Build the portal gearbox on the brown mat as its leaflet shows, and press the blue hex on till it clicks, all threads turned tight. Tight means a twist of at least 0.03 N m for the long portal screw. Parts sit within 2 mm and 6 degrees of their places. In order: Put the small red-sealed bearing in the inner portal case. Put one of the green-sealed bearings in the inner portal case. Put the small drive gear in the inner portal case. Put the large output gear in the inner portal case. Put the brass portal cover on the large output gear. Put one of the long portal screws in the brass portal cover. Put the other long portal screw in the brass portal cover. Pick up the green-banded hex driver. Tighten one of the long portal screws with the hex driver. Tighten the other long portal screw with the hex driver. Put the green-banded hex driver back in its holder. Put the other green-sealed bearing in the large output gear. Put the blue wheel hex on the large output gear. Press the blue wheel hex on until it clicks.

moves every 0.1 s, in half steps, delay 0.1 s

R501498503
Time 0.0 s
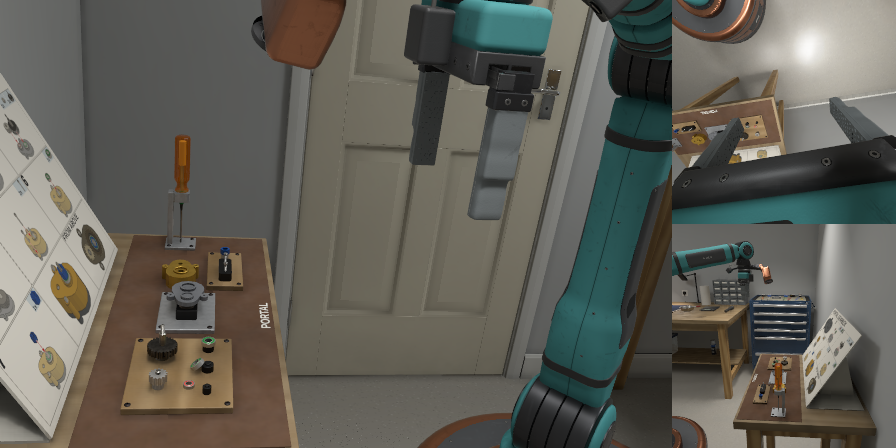C521 R524536365500600500522500403110

R497502505499500502500
R487506511500498504460
R467518520497496510460
R444532532494494518460
R423548543493492524460
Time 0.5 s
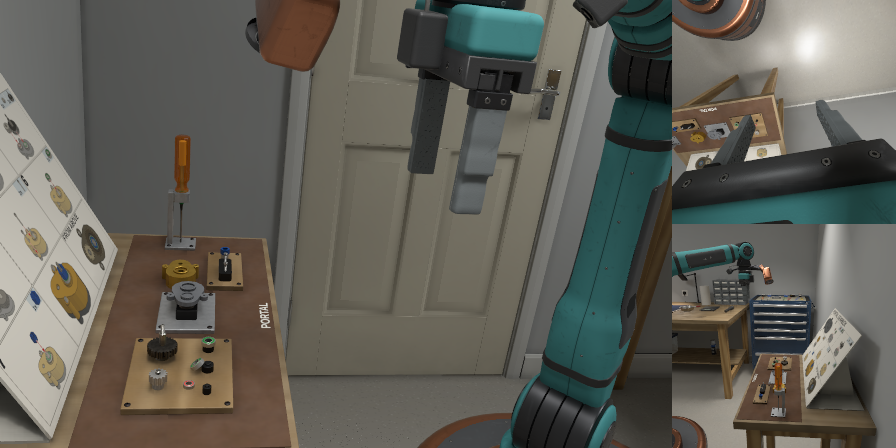C521 R522537366498600500523500403070

R408562553492490530475
R400572555491488534500
R396578557490488536500
R396582557489488535500
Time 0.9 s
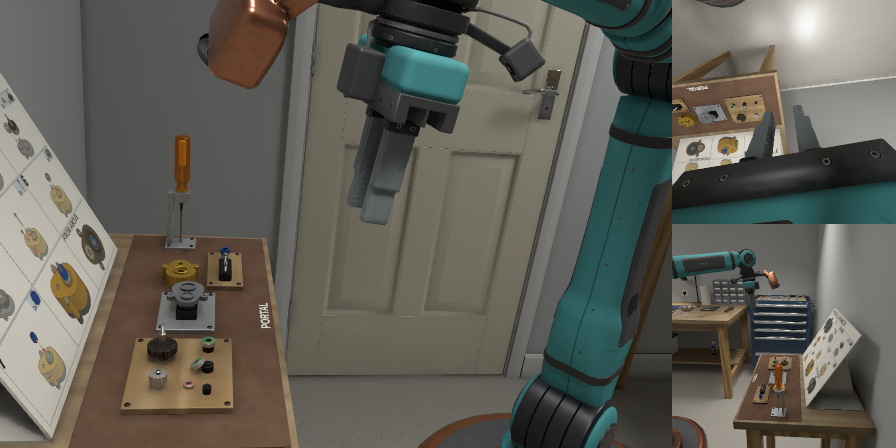C521 R508547373484599495528500404025

R399586557489488535500
R403590554489488535500
R408594553489488535500
R413598549487488534500
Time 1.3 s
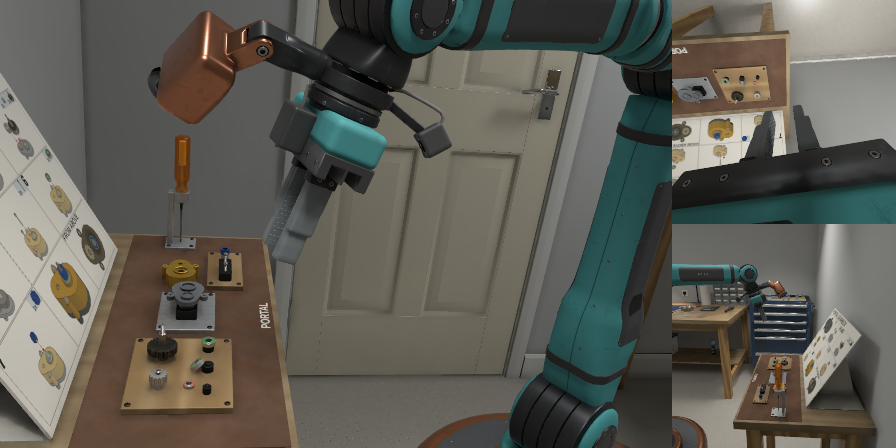C521 R491561382466593487535500406025

R418604544485488533500
R427608541485488533500
R438612538485488533500
R455602529487490530500
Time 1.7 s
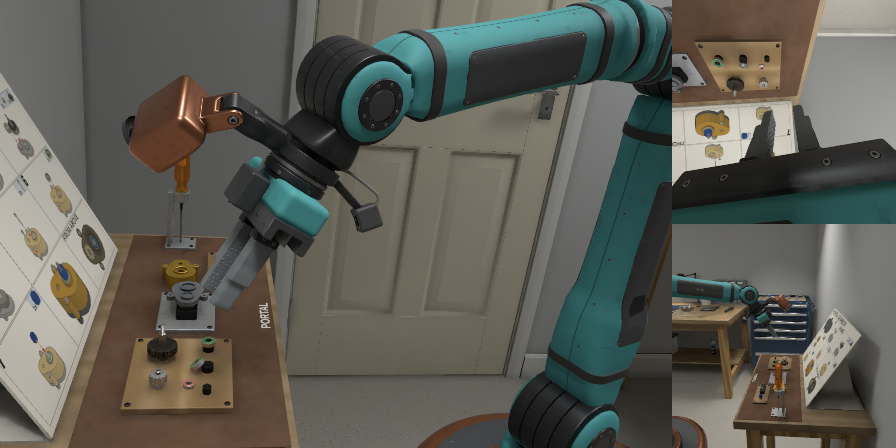C521 R477578389451584477542500409025

R472586520488492523500
R487560511493494517500
R494538506
R498518503497498505500
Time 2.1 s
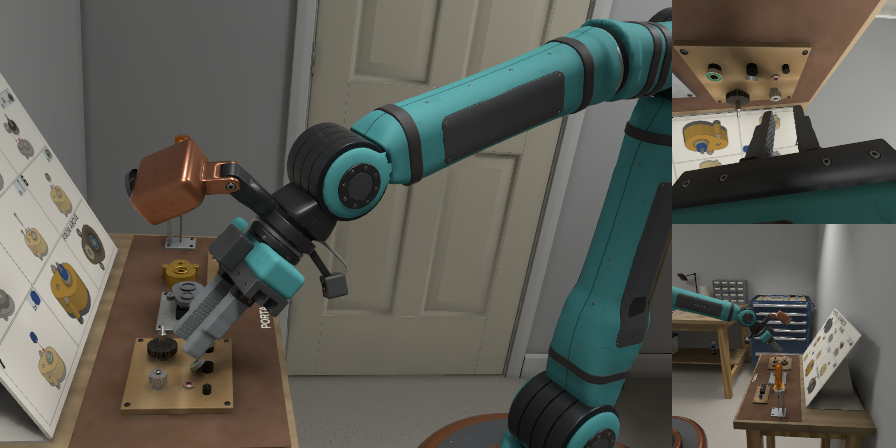C521 R470594393441575469547500412025

hold
R502502501
hold
hold
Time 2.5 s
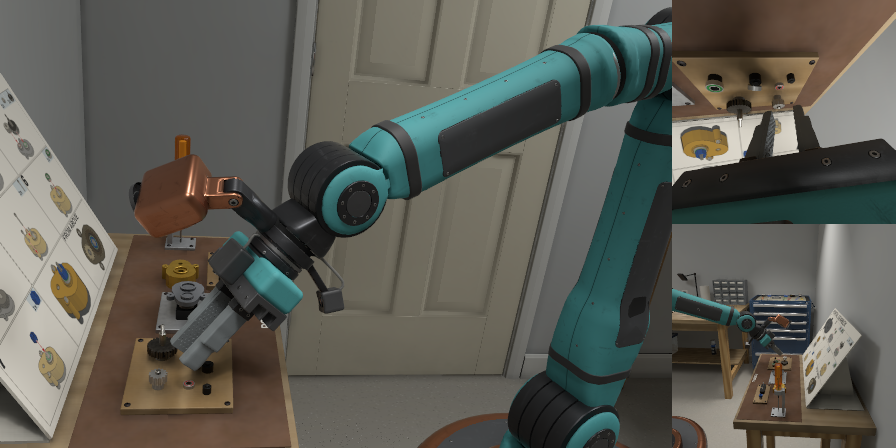C521 R470596393440573467547500412025

hold
R502496501
hold
R503494502
R503494502
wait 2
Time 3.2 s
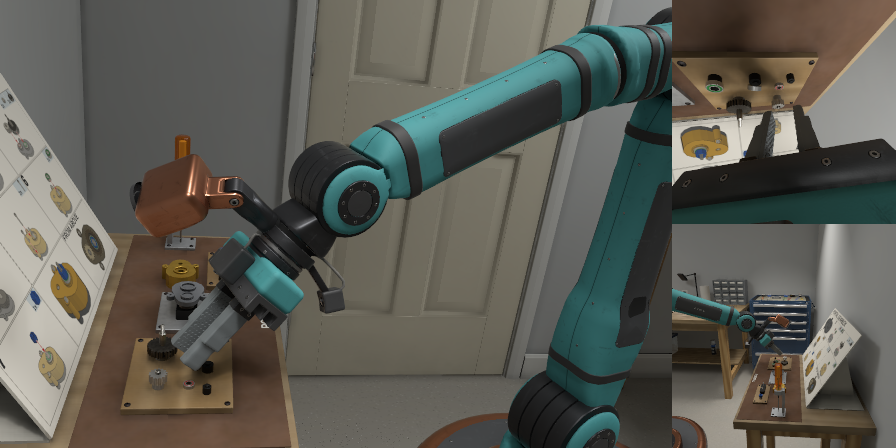C521 R470596393440573467547500412025

hold
R502506501
R500514500
R501528498
R501534498
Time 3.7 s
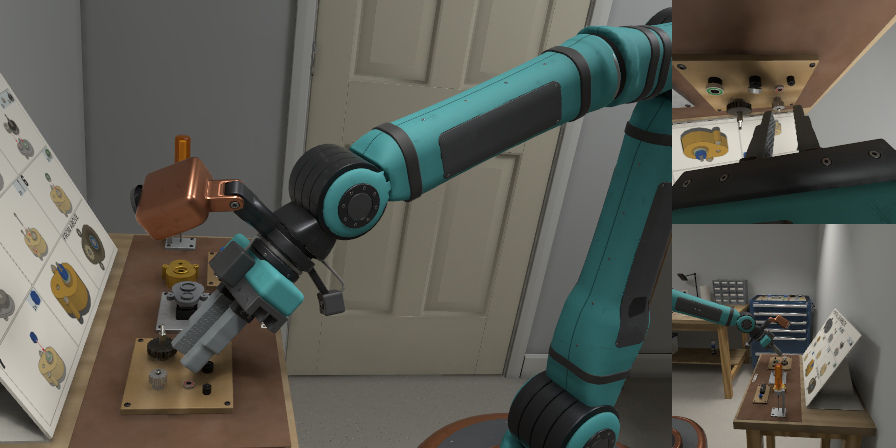C521 R470598393440573467547500412025

R502534501
R502524501
R502514501
R502508501
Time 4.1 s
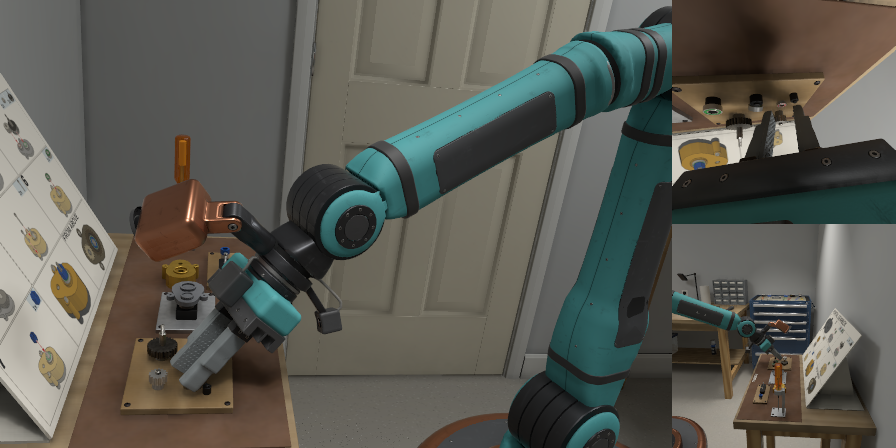C521 R470603393440573467547500412025

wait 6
R502498501
hold
hold
R502498501500500500476
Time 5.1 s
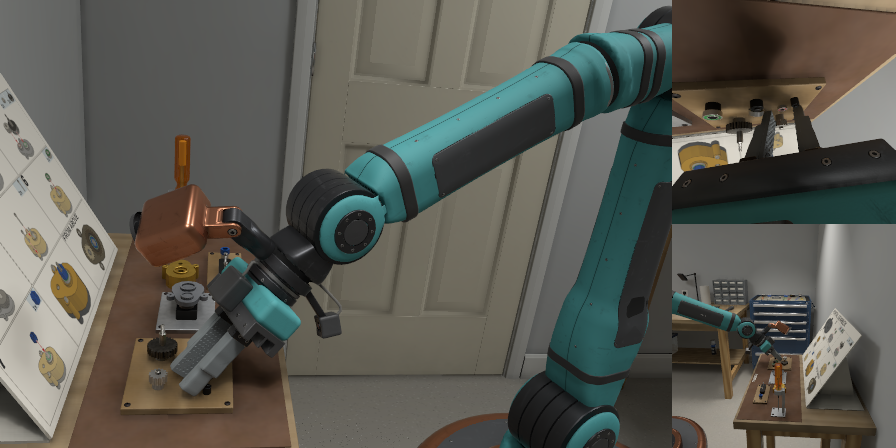C521 R470604393440573467547500412025

hold
hold
hold
R502494501
R502484501
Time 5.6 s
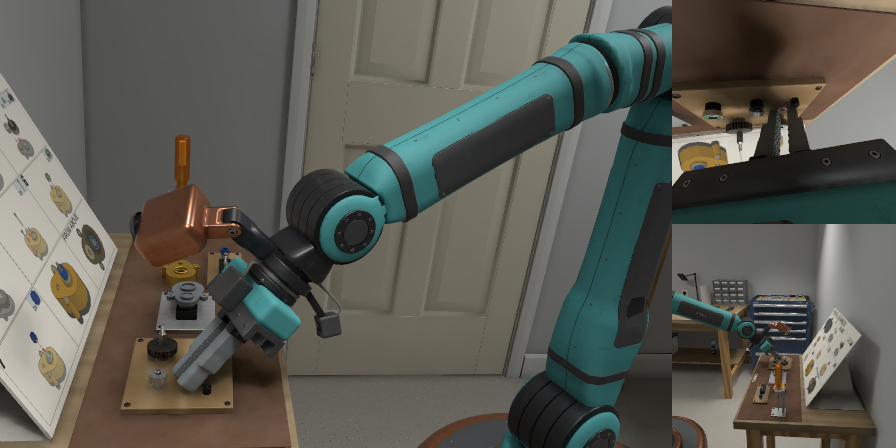C521 R470604393440573467547500412011

R499472513500504500500
R494462534500506500500
R488460563500510500500
R481462591499514502500
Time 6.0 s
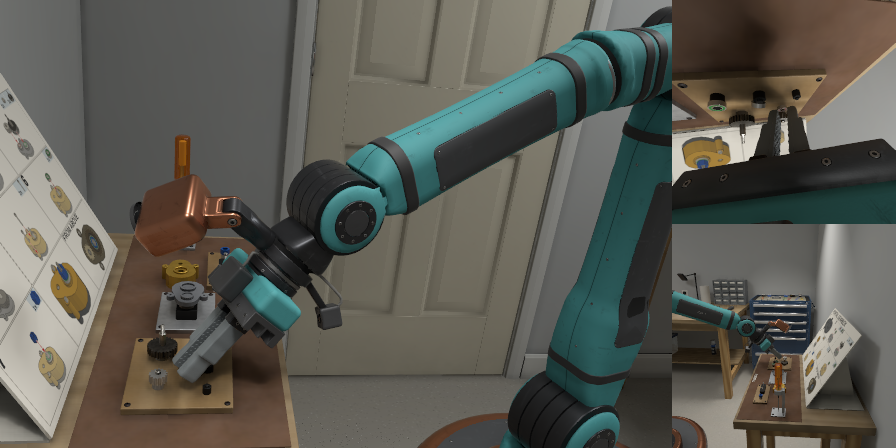C521 R470601394440573468546500411011

R477468614499516502500
R473476624500518500500
R474484622502518501500
R476490611502518501500
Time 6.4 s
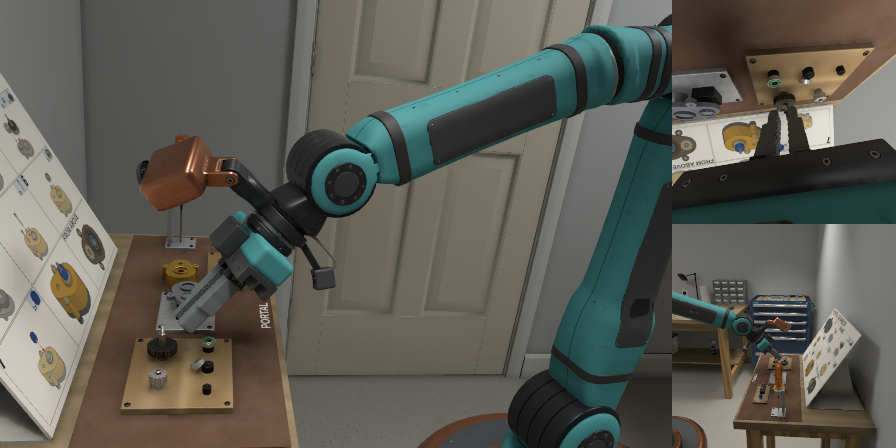C521 R466596411437573473539499408011

R481498591502514501500
R486502566
R492506542502506501500
R497506524
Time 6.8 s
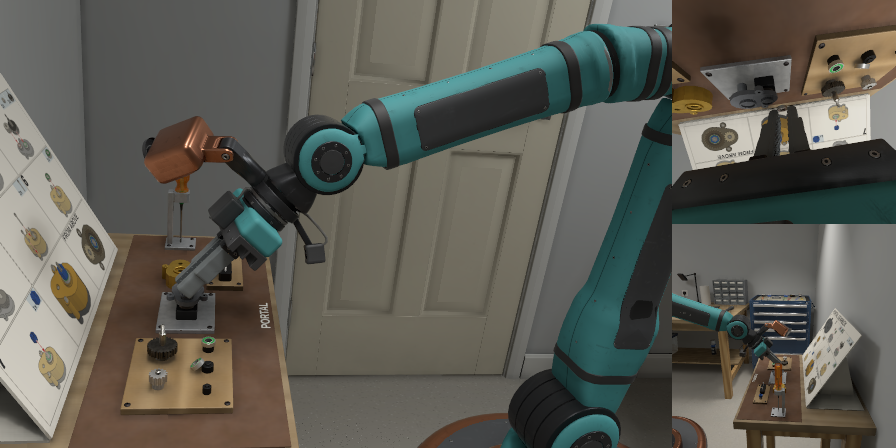C521 R462595427435573478531499405011

hold
hold
hold
hold
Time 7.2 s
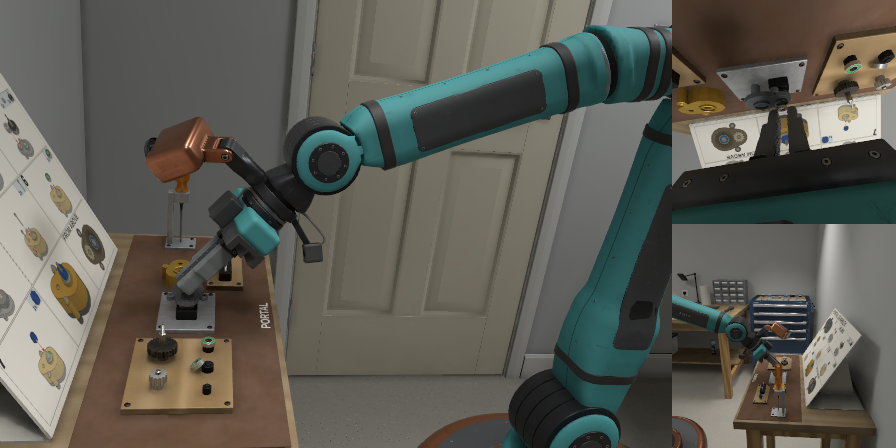C521 R462596430434572480530500405011

R500504500
R500508500
R500512500
R502510501
hold
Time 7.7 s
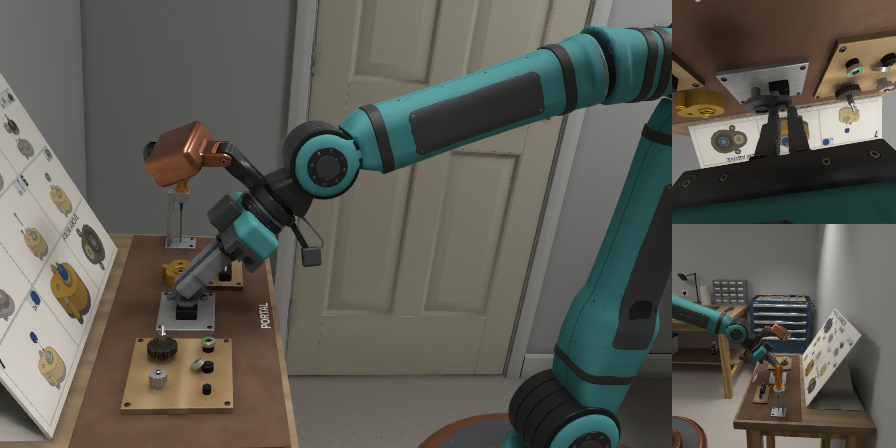C521 R462597430434572479530500405011

hold
R502506501499500497510
R502506501499500497508
hold
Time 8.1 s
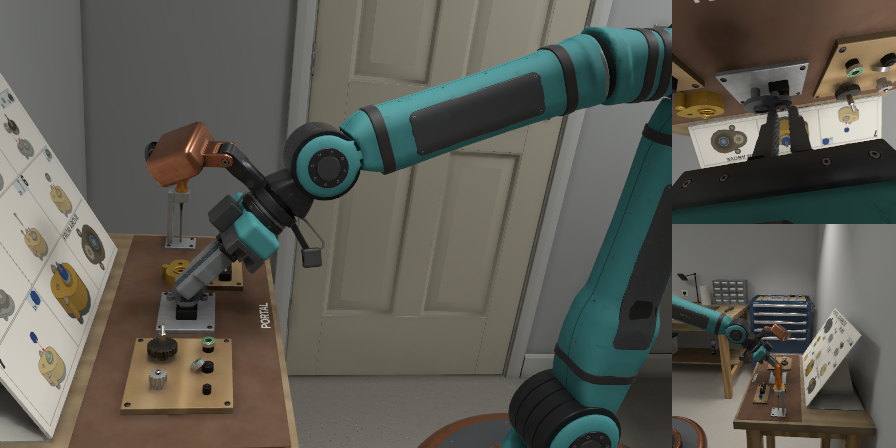C521 R462597430434572479530500405021

R503504499501500498500
R503502499
R503492499
R505480496
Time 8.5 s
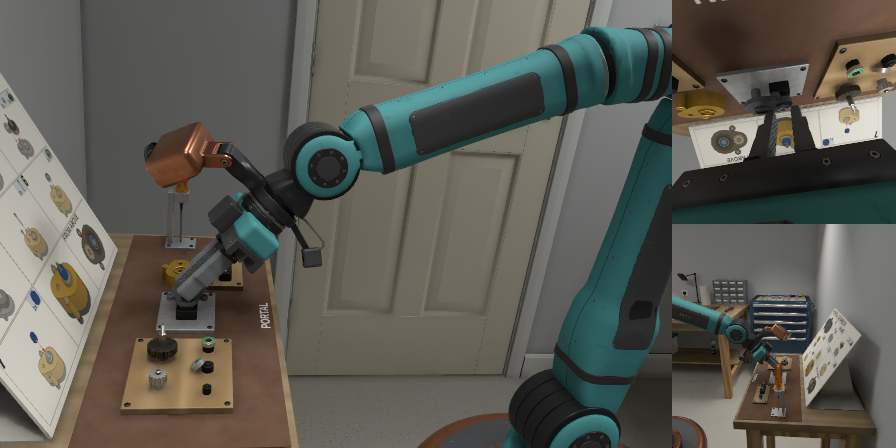C521 R462597430434572479530500405019

R514468476500496500500
R530462450500490500509
R547470416501484498500
R557488396501482498500
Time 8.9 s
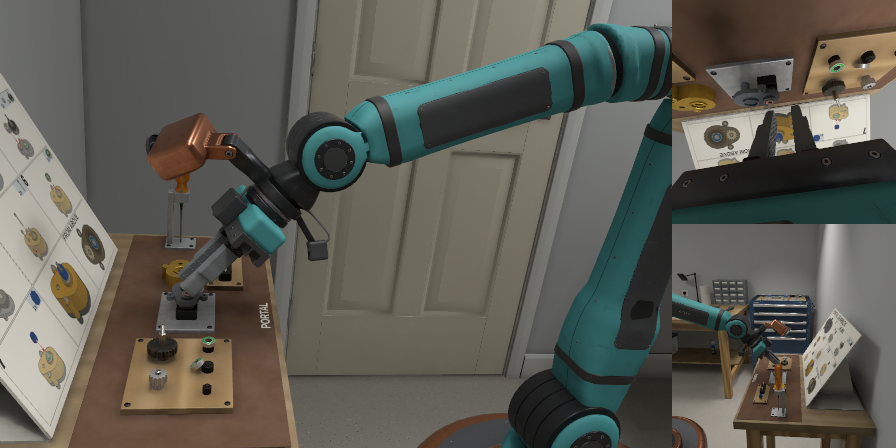C521 R464593425435573478533500406028

R550520411499484497500
R535548441498488499500
R516554472
R507542488
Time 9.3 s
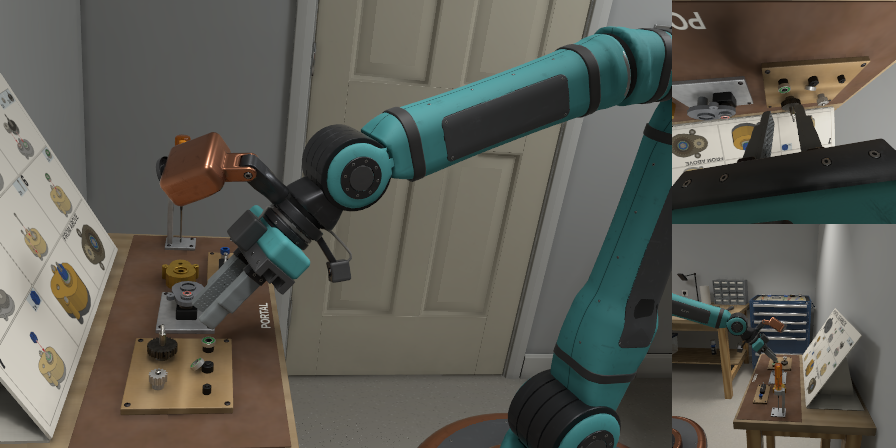C521 R471597412438573473541500409028

R504524498
R504512500
R503506502
hold
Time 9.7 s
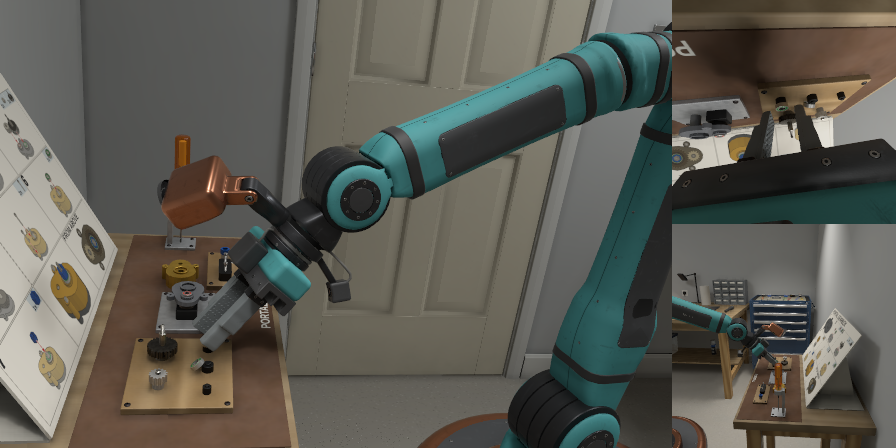C521 R472602411438573472541500409028

hold
hold
R500498500500500500472
hold
hold
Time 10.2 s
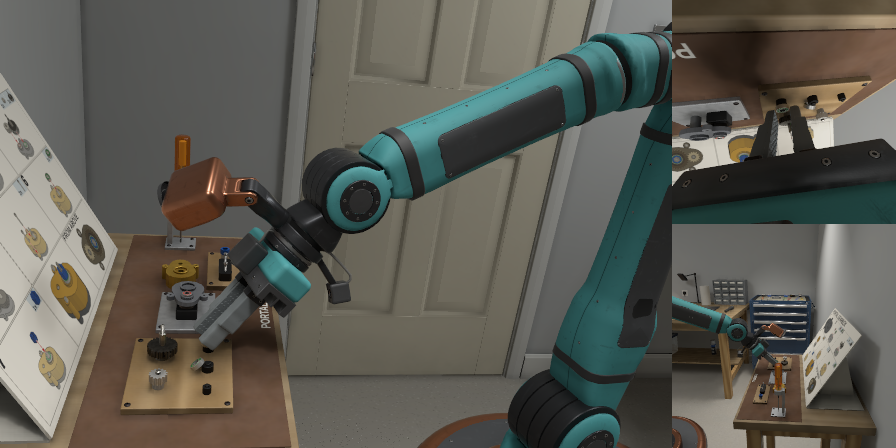C521 R472602411438573472541500409015

hold
R502496501
R502488501
R501476503
R494464518500498500500
R488458537500496500500
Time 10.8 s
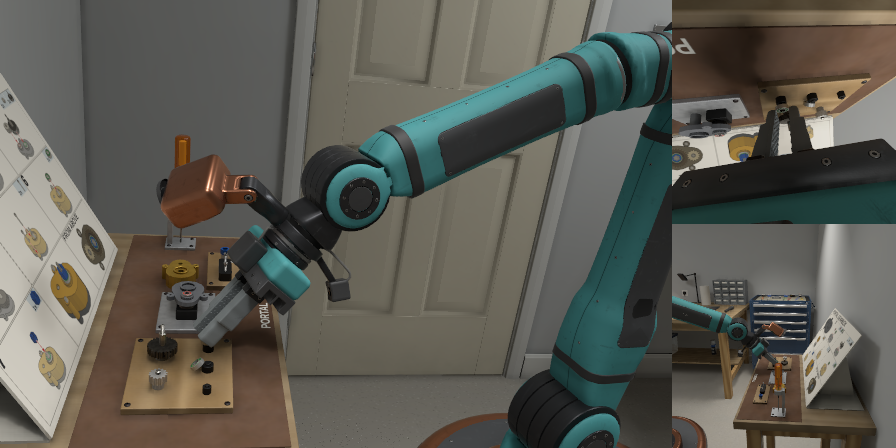C521 R472601411438573472541500409015

R472462567500494500500
R462472591500492500500
R456486602502490501500
R458496598502492501500
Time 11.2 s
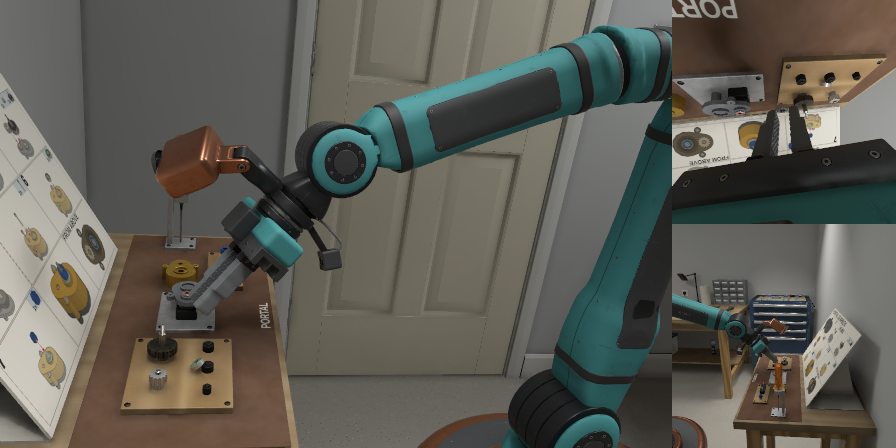C521 R468595420439574470544499410015

R469502577501494503500
R478504552500496500500
R489506531
R495506516500498500500
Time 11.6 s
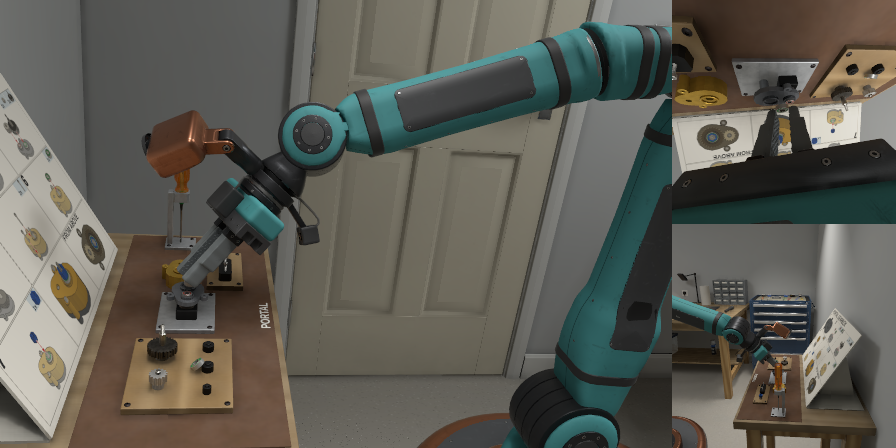C521 R462595433440573467548500412015

hold
hold
R502498501
hold
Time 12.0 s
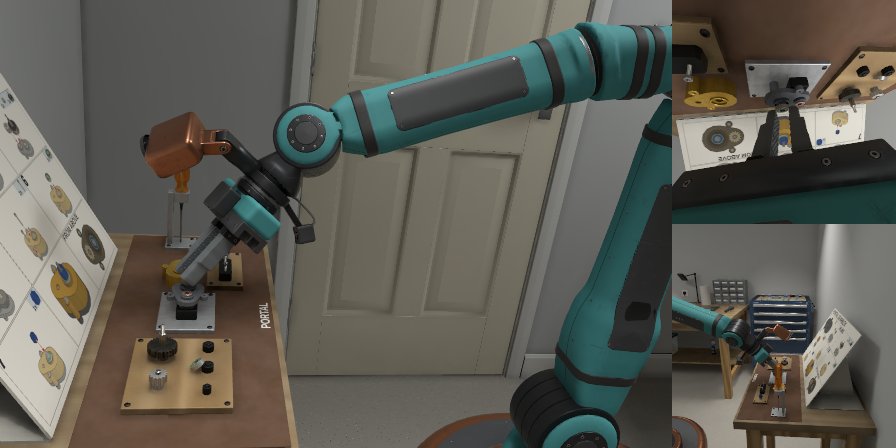C521 R461596436441573467549500413015

hold
R501500498
R501504498
R501508498
R502508501
R502508501
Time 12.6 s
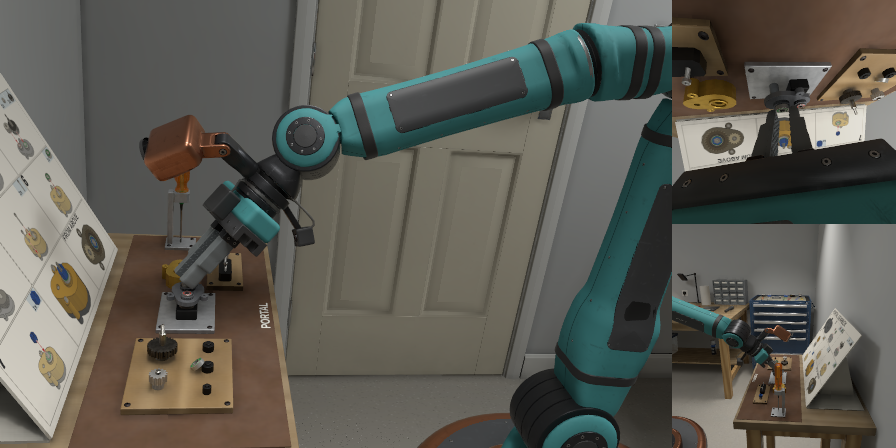C521 R461597435441573467549500413015

hold
R502506501
hold
hold
R502506501501500498510
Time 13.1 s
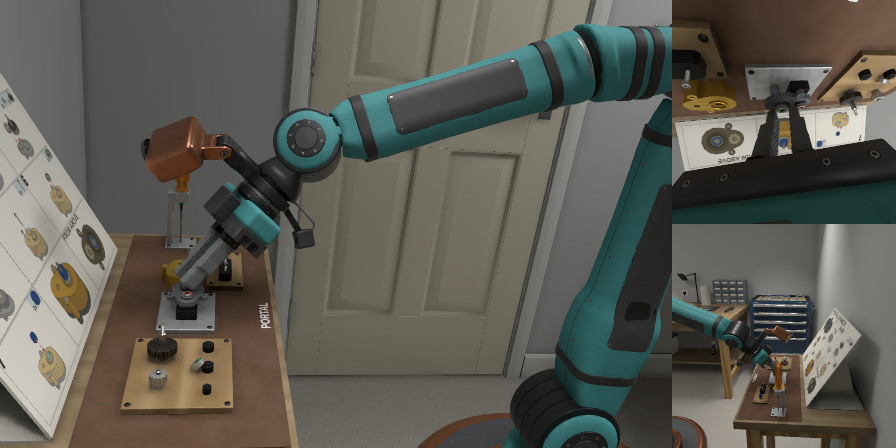C521 R461597435440573466549500413015

R502506501501500498509
hold
hold
R499498502
R499488502
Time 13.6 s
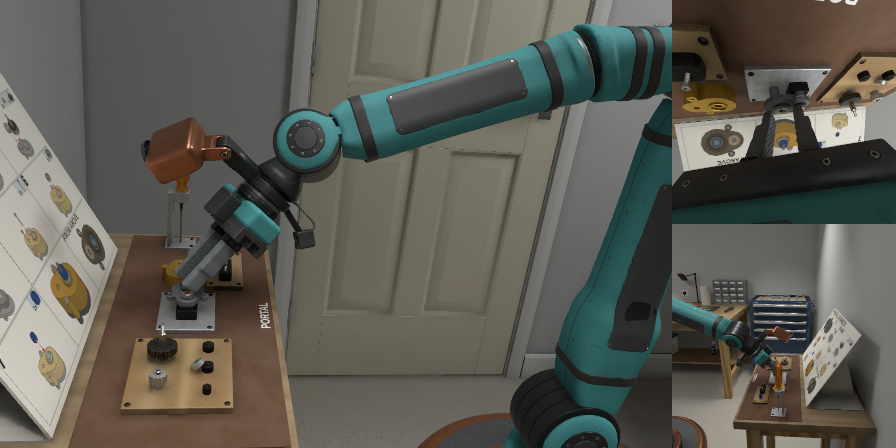C521 R461598435441573466549499413024

R499474490502502501500
R502460469502504501500
R505456440500508500509
R506462411500510500500
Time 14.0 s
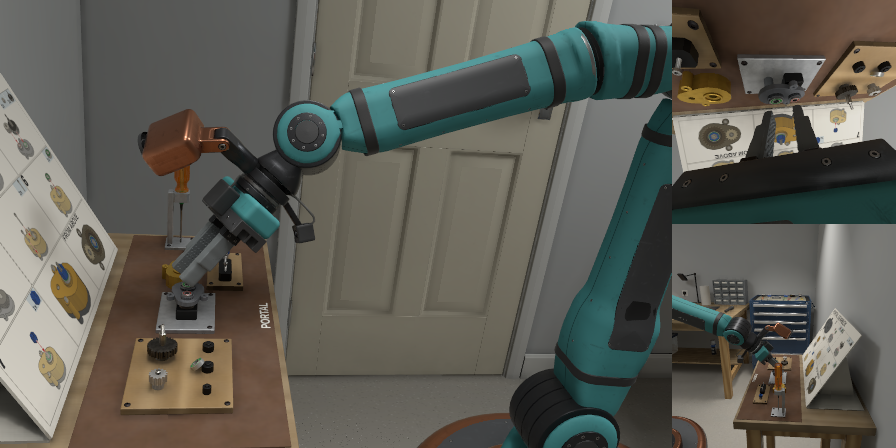C521 R461594433440573467548500412024

R505472389499512502500
R505478378499514502500
R505484373499514502500
R506490371499514502500
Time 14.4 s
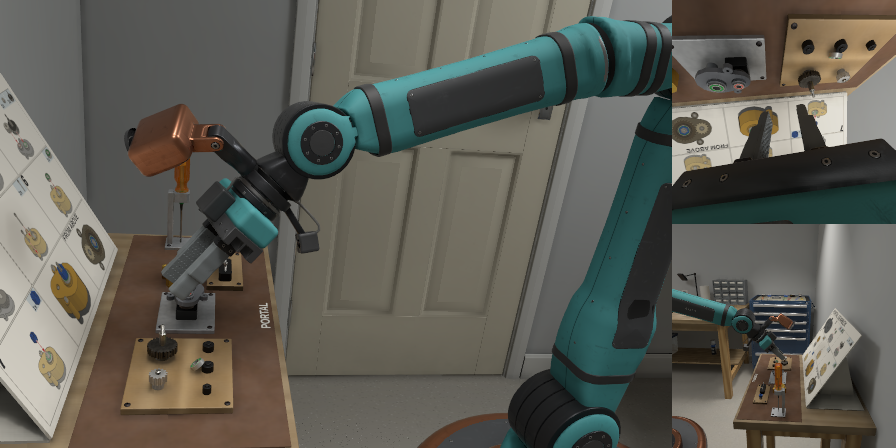C521 R461590415438573472541500409033

R507506379499512502500
R507528395499512502500
R505546421
R503560455
